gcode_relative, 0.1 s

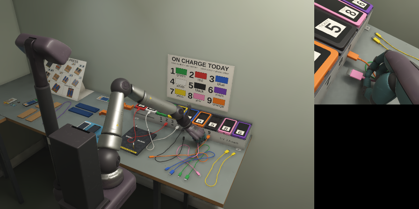R 603 -224 840, 27 0 -96, -1 -100 0, 0, tips 17 41 106, 19 55 108, 6 45 63, -10 43 56, -22 42 51. Base. Camera -618 -636 1802, 76 43 -49, 49 -87 0

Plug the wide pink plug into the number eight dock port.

G4 P0
